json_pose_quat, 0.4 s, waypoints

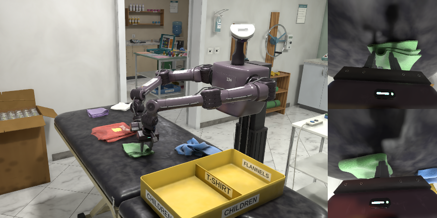R 547 -206 864, 8 47 -88, -98 18 0, 0. L 567 -119 867, -6 -34 -94, 98 -20 0, 38. Base. Camera 1244 1192 1576, -49 -82 -31, -86 51 2
{"right": {"position": [0.547, -0.206, 0.864], "rotation": [0.191, -0.621, 0.743, 0.160], "gripper": 0.000}, "left": {"position": [0.567, -0.119, 0.867], "rotation": [0.112, 0.763, 0.623, -0.134], "gripper": 0.038}, "base": [0.000, 0.000, 0.000]}

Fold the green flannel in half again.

{"right": {"position": [0.547, -0.205, 0.861], "rotation": [0.190, -0.621, 0.744, 0.159]}, "left": {"position": [0.560, -0.117, 0.866], "rotation": [0.111, 0.761, 0.623, -0.140], "gripper": 0.023}}
